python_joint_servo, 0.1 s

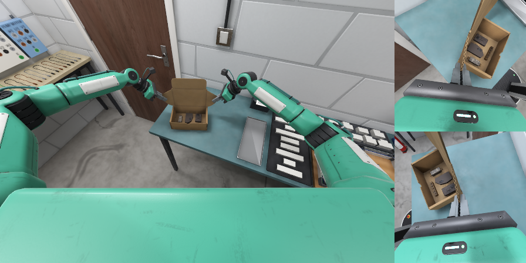R joints 56 34 -59 85 81 -62 -29, 698 -101 142, 23 59 -77, 93 -38 -2, 3. L joints 80 44 -97 79 117 -47 -51, 711 190 141, 18 -61 -77, -95 -31 2, 3. Torso joints 732. Base. Head 0 56. Camera 127 1 670, 56 0 -83, 0 -100 0
right.servo_j([0.984, 0.590, -1.033, 1.483, 1.406, -1.082, -0.510])
right.gripper.move(0.003)
left.servo_j([1.402, 0.761, -1.686, 1.378, 2.038, -0.820, -0.894])
left.gripper.move(0.003)
torso.move(0.732)
base.move(0.000, 0.000, 0.000)
head.move(-0.001, 0.978)

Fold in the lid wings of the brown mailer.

right.servo_j([0.947, 0.621, -1.062, 1.633, 1.150, -1.005, -0.108])
right.gripper.move(0.005)
left.servo_j([1.503, 0.805, -1.860, 1.558, 1.814, -0.572, -0.430])
left.gripper.move(0.005)
torso.move(0.733)
head.move(-0.002, 0.979)
